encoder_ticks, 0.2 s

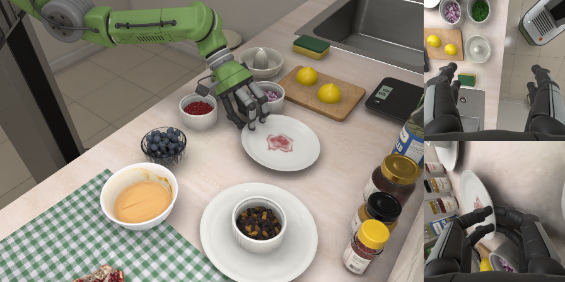R joints 15 -9 48 56 129 72 27, 590 -452 24, 41 -58 -70, -40 58 -71, 0, tips 18 -9 142, 18 5 141, -18 7 141, -18 -6 141. L joints -26 48 49 15 136 138 113, 609 -97 250, 0 -15 -99, -73 68 -10, 126, tips 18 74 147, 18 -74 147, -18 -74 147, -18 74 147. Torso joints 803. Camera 449 -1010 530, 5 71 -70, 99 -10 -3
2217,1950,2598,2687,3512,2871,2351,0,18,-9,142,18,5,141,-18,7,141,-18,-6,141,1753,2591,2603,2220,3595,3614,3335,126,18,74,147,18,-74,147,-18,-74,147,-18,74,147,803

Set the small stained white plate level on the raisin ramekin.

2201,1921,2607,2725,3459,2859,2379,0,18,3,136,18,-12,131,-18,-14,129,-18,14,129,1753,2590,2606,2220,3594,3615,3335,126,18,74,147,18,-74,147,-18,-74,147,-18,74,147,803
